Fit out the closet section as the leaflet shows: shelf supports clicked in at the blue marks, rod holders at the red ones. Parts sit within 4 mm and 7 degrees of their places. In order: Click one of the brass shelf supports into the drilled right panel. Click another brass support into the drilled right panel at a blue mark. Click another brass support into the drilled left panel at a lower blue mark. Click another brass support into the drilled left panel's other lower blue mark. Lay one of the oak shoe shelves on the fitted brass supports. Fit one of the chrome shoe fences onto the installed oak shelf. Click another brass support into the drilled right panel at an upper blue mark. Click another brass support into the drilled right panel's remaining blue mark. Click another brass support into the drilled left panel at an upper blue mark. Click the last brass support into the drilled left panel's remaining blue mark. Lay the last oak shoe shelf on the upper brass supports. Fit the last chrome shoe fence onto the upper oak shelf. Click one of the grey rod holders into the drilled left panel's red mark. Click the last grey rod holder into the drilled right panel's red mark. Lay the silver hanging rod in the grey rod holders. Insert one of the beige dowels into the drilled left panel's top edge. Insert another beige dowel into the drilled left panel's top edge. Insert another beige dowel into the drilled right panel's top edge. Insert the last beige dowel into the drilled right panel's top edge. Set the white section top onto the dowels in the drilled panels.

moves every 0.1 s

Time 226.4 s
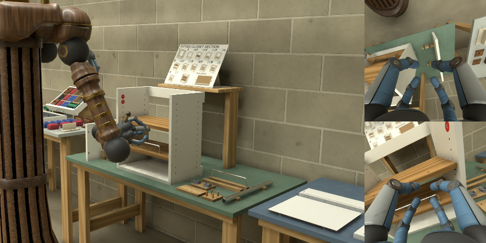C510 R448616810575512565514593467045t500468678i532500679m500532679r468500679e429608667 L354548902517598510404514525050t500535678i535500679m500465678r465500678e245513875

R532509466513512521500e495497478
R534509467513512521500e495496477
R531509470512511519500e494496480 L499499498
R519506481507507511500
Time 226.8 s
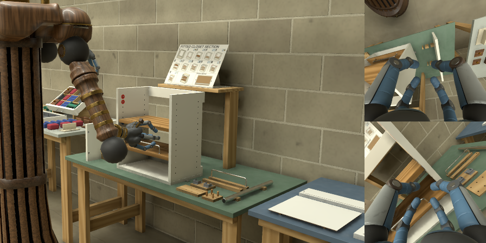C510 R462621797579523556482597486045t500468678i532500679m500532679r468500679e428605656 L353548902517598510404514525050t500535678i535500679m500465678r465500678e245513875

R506502493502503504500
hold
hold
R499499499
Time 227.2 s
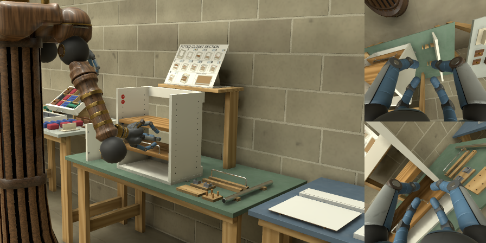C510 R462621797580524555480597486045t500468678i532500679m500532679r468500679e427605655 L353548903517598510404514525050t500535678i535500679m500465678r465500678e245513875

hold
R508502492503503505500
R522507481509507513500
R532511474513509518500e493496479
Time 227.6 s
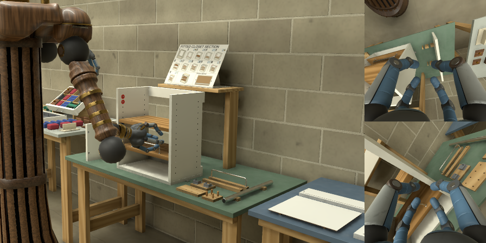C510 R469624791580529552467594497045t500468678i532500679m500532679r468500679e427605653 L353548902517598510404514525050t500535678i535500679m500465678r465500678e245513875

R536513472513510521500e490497479
R536513474513511521500e490497483
R536513476513511521500e490498487
R537514479513511521500e490501492
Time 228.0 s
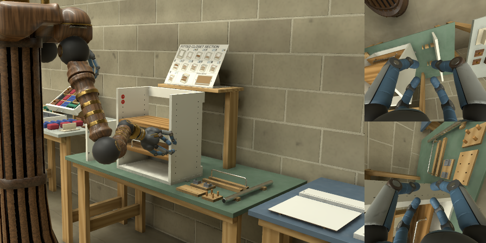C510 R485631780576545547441577523045t500468678i532500679m500532679r468500679e422603644 L353548902517598510404514525050t500535678i535500679m500465678r465500678e245513875

R537514484513512520500e491504499
R537513489513512519500e491507508
R538513493512513519500e491510516
R538513497513514519500e492513526
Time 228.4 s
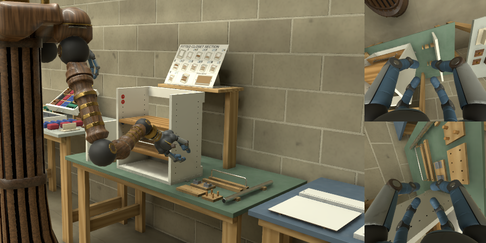C510 R500637776571556543429553547045t500468678i532500679m500532679r468500679e418606647 L353548902517598510404514525050t500535678i535500679m500465678r465500678e245513875

R539513501513514518500e493515534
R537512505512514516500
R532511507510513514500
R528510507509512513500
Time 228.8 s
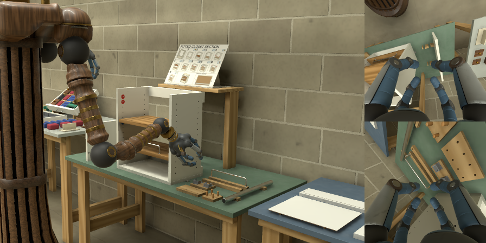C510 R518644779562567540433520571045t500468678i532500679m500532679r468500679e416612663 L354548902517598510404514525050t500535678i535500679m500465678r465500678e245513875

R525509507508511512500
R523508508507510510500e525493517
R523508509507510509500e538485506
R527508511508511511500e549478503
